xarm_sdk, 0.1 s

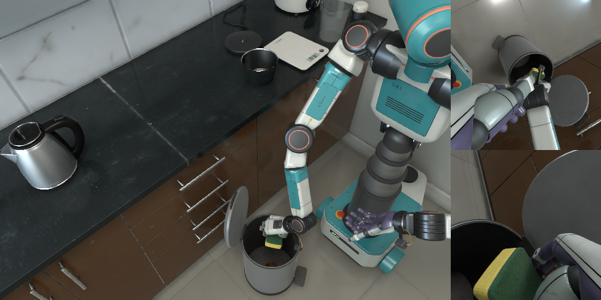R 426 -173 397, -16 -13 -98, 61 -79 0, 47, tips 16 16 122, 21 80 123, 4 77 123, -13 75 120, -28 75 107. L 340 53 760, 25 -97 3, -1 3 100, 0, tips 64 -96 80, 23 -88 109, 5 -93 116, -14 -87 111, -33 -77 96. Camera 923 262 1760, -37 -52 -77, -75 66 -8
right.set_servo_cartesian([426.2, -173.3, 396.6, 179.9, 12.1, 37.9])
right.set_gripper_position(433)
right.move_thumb(16.2, 16.2, 121.7)
right.move_index(20.9, 80.1, 123.2)
right.move_middle(3.6, 77.2, 123.1)
right.move_ring(-12.6, 75.3, 119.9)
right.move_little(-28.0, 75.3, 107.2)
left.set_servo_cartesian([340.2, 52.9, 760.4, 88.1, -0.1, 14.4])
left.set_gripper_position(0)
left.move_thumb(64.5, -95.5, 79.7)
left.move_index(23.1, -88.1, 109.4)
left.move_middle(4.5, -93.0, 116.0)
left.move_ring(-14.1, -87.0, 110.7)
left.move_little(-32.8, -76.8, 96.4)

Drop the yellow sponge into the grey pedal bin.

right.set_servo_cartesian([427.2, -174.1, 396.3, 179.9, 12.1, 37.8])
right.set_gripper_position(597)
right.move_thumb(15.2, 4.1, 123.2)
right.move_index(21.0, 92.6, 122.2)
right.move_middle(3.6, 91.8, 123.6)
right.move_ring(-12.6, 91.4, 120.4)
right.move_little(-27.5, 89.0, 104.2)
left.set_servo_cartesian([340.4, 53.0, 760.2, 88.1, -0.1, 14.3])
left.move_thumb(64.8, -95.5, 79.7)
left.move_index(23.1, -88.2, 109.4)
left.move_middle(4.5, -92.8, 115.5)
left.move_ring(-13.9, -87.7, 110.9)
left.move_little(-32.7, -76.9, 96.5)
